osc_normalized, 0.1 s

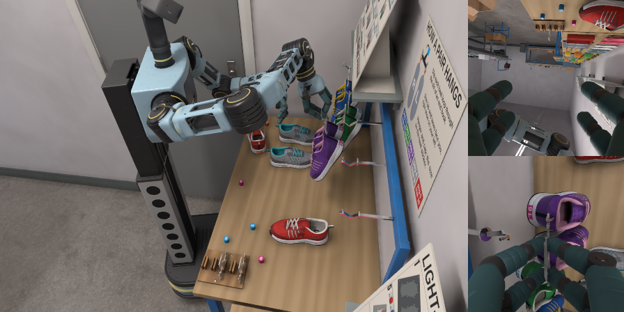R 553 -134 1164, 36 -19 -92, -89 23 -39, 0, tips 19 -6 131, 19 6 130, -19 7 130, -19 -6 130. L 391 23 1057, -42 -87 -28, 91 -41 -8, 68, tips 18 43 131, 19 -42 131, -19 -42 131, -19 42 131. Base. Camera 317 -1035 1835, -6 74 -67, 99 -3 -12

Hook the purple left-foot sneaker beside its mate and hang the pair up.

[0.018, -0.014, -0.003, -0.046, 0.010, -0.016, 0.99, 0.000, 0.000, 0.000, 0.000, 0.000, 0.000, 0.000, 0.000, 0.000, 0.000, 0.000, 0.000, 0.000, 0.000, 0.000, 0.000, 0.000, 0.000, -0.22, 0.000, 0.000, 0.000, 0.000, 0.000, 0.000, 0.000, 0.000, 0.000, 0.000, 0.000, 0.000, 0.000, 0.000, 0.000]
